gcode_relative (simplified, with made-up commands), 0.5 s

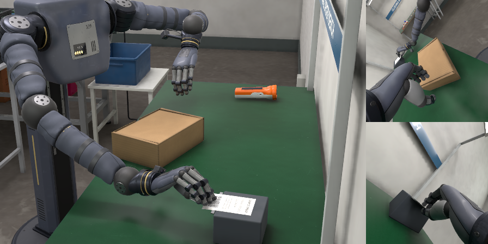R 824 -274 837, 89 7 -46, 44 17 88, 2, tips 15 38 125, 21 56 126, 4 54 125, -13 52 122, -28 56 109. L 408 168 916, 11 1 -99, -26 97 -2, 50, tips 15 -15 124, 21 -79 126, 4 -80 126, -13 -80 122, -27 -82 109. Base. Camera 1456 -1182 1478, -57 73 -37, 79 61 -1

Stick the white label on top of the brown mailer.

T1 G91 G1 X0.0 Y0.0 Z0.0 A0.0 B0.0 C0.0 S0.0
T1 M100 (thumb) 1.0 15.1 -6.7
T1 M100 (index) -0.7 -12.3 -3.4
T1 M100 (middle) 0.8 -2.2 -2.4
T1 M100 (ring) 0.0 -2.3 -0.9
T1 M100 (little) -0.1 -4.1 0.1
T2 G91 G1 X0.0 Y0.0 Z0.0 A0.0 B0.0 C0.0 S50.0
